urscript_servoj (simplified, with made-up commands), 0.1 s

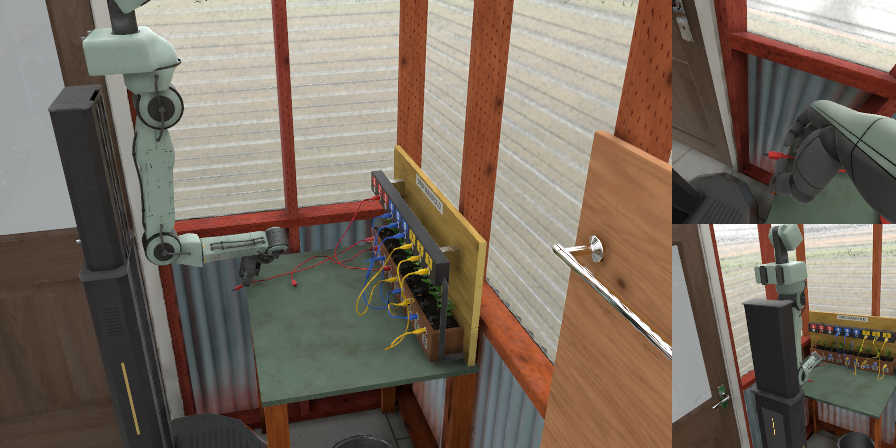R joints -11 -13 98 41 -99 -72, 248 172 24, -39 -1 -92, -3 100 0, 12, tips 22 34 129, 24 79 131, 8 53 90, -13 48 79. Torso joints 832. Base. Camera 229 -1622 1121, 17 88 -45, 98 -20 -2
servoj([-0.1858, -0.2211, 1.7158, 0.7096, -1.7321, -1.2527])
rq_move(227)
set_thumb([0.022, 0.034, 0.129])
set_index([0.024, 0.079, 0.131])
set_middle([0.008, 0.053, 0.090])
set_ring([-0.013, 0.048, 0.079])
set_torso([0.832])
set_base([0.000, 0.000, 0.0000])

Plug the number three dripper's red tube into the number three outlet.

servoj([-0.2194, -0.2217, 1.6829, 0.7133, -1.6851, -1.2493])
set_thumb([0.022, 0.033, 0.129])
set_index([0.024, 0.078, 0.131])
set_middle([0.007, 0.053, 0.090])
set_ring([-0.014, 0.048, 0.079])
set_base([0.000, 0.000, -0.0001])
